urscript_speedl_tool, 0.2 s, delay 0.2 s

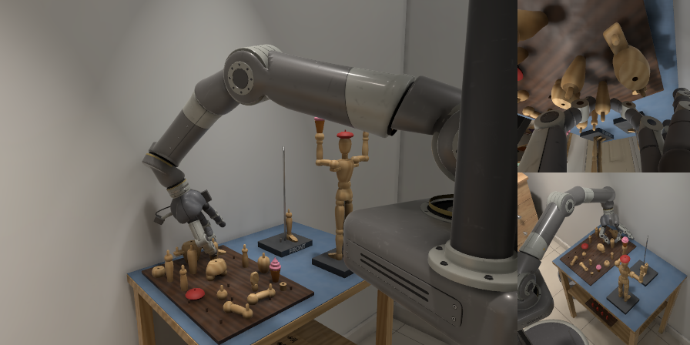R -144 384 936, 42 91 7, -6 -5 100, 20, tips 0 -24 175, 30 117 163, 0 19 177, -30 118 163. Camera 454, -1 19 98, 100 3 0

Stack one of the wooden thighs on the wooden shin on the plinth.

speedl(in_tool([-0.009, 0.001, -0.022, 0.00, 0.00, 0.00]), a=5)
rq_move(246)
set_thumb([0.000, 0.000, 0.000])
set_index([0.000, -0.024, 0.014])
set_middle([0.000, 0.000, 0.000])
set_ring([0.000, -0.024, 0.013])
